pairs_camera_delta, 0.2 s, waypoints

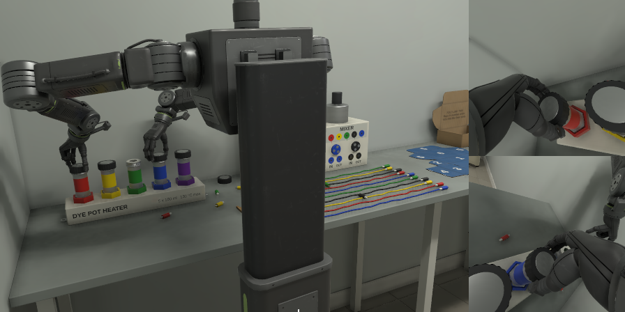R -268 -2 1368, 4 96 26, -54 24 -81, 62, tips 13 2 105, 20 76 106, 5 77 106, -8 33 55, -18 32 50. L -512 34 1272, 4 96 27, 81 12 -58, 62, tips 13 -2 104, 20 -77 105, 5 -77 105, -8 -34 54, -18 -32 49. Base. Camera 528, -4 -96 -27

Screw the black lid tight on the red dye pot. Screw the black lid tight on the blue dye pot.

R: position x=+0 y=-1 z=+0 rotation rx=+0.2 ry=-2.6 rz=-0.7 grip=-1 thumb thumb_x=+0 thumb_y=+0 thumb_z=+0 index index_x=+0 index_y=+0 index_z=+0 middle middle_x=+0 middle_y=+0 middle_z=+0 little little_x=+0 little_y=+0 little_z=+0 | L: position x=-1 y=+0 z=+0 rotation rx=-0.4 ry=-2.6 rz=-0.4 grip=-1 thumb thumb_x=+0 thumb_y=+0 thumb_z=+0 index index_x=+0 index_y=+0 index_z=+0 middle middle_x=+0 middle_y=+0 middle_z=+0 ring ring_x=+0 ring_y=+0 ring_z=+1 little little_x=+0 little_y=+0 little_z=+0
